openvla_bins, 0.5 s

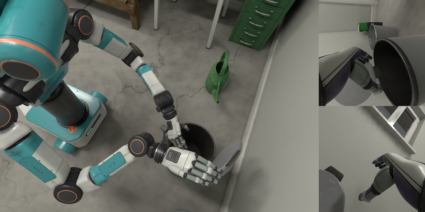R 146 202 605, 78 55 30, 45 -16 -88, 93, tips 15 -10 122, 21 104 119, 4 105 123, -13 106 119, -28 101 99. L 120 158 929, 73 47 49, 29 -87 40, 85, tips 15 3 122, 21 -97 121, 4 -98 123, -12 -98 119, -28 -96 101. Camera 1307, 0 -42 -91

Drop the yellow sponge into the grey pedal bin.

128 128 128 128 128 128 255 128 128 128 128 128 128 128 128 128 128 128 128 128 128 128 74 74 108 128 128 128 255 128 131 128 128 126 128 128 125 128 128 123 127 128 126 127
